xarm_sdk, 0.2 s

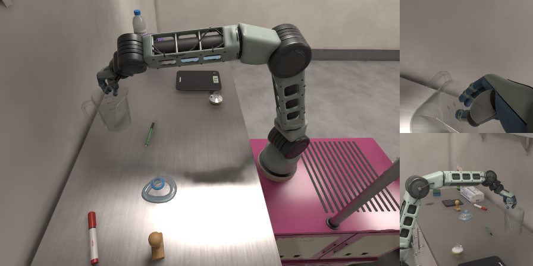R 961 -68 169, 9 -17 -98, 88 -45 16, 13, tips 13 26 105, 20 52 106, 5 52 105, -8 34 55, -18 33 50. Camera 695 560 619, -5 -69 -72, -100 4 3
arm.set_servo_cartesian([961.0, -68.0, 168.6, 170.7, 6.1, 62.0])
arm.set_gripper_position(135)
arm.move_thumb(12.6, 26.4, 104.6)
arm.move_index(19.8, 51.9, 105.6)
arm.move_middle(5.4, 51.7, 105.0)
arm.move_ring(-8.4, 33.8, 55.4)
arm.move_little(-18.2, 32.6, 50.0)

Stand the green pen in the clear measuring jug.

arm.set_servo_cartesian([960.9, -68.1, 190.6, 170.8, 6.1, 62.0])
arm.move_thumb(12.5, 26.5, 104.6)
arm.move_index(19.8, 51.7, 105.6)
arm.move_middle(5.4, 51.0, 105.0)
arm.move_ring(-8.4, 33.7, 54.9)
arm.move_little(-17.7, 32.6, 49.6)
